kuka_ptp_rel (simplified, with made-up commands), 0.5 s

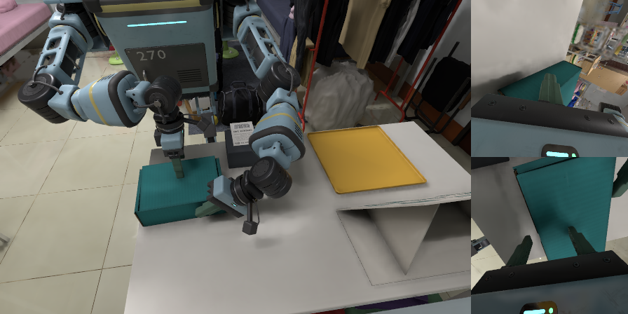R joints 98 8 -80 90 66 -97 -13, 489 25 91, 12 -1 -99, 99 2 12, 72. L joints 91 18 -66 43 115 -74 6, 634 75 60, -9 -78 -61, -5 -61 79, 0. Torso joints 424. Base. Camera 960 132 586, -69 7 -72, 13 99 -3

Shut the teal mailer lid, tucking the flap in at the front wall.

R: PTP_REL {A1 -0.76, A2 0.03, A3 -0.39, A4 -0.41, A5 -0.39, A6 0.66, A7 -0.33}
R: GRIP(71.8)
